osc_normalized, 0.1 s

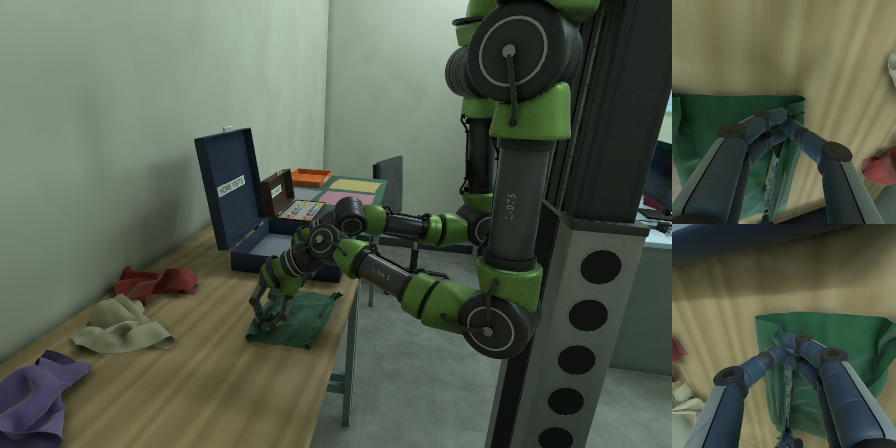R 481 -124 866, 31 0 -95, -95 -1 -31, 0, tips 0 -6 145, 12 3 147, -12 2 147. L 493 74 862, 31 1 -95, 95 1 31, 0, tips 0 6 147, 12 -6 147, -12 -3 147. Base. Camera 219 847 1356, 15 -94 -31, -98 -18 5

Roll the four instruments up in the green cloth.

[-0.003, 0.004, 0.002, 0.000, 0.000, 0.000, 1.00, 0.000, 0.000, 0.000, 0.000, 0.000, 0.000, 0.000, 0.000, 0.000, 0.000, 0.000, 0.000, 0.000, 0.000, 0.000, 1.00, 0.000, 0.000, 0.000, 0.000, 0.000, 0.000, 0.000, 0.000, 0.000, 0.000, 0.000, 0.000]
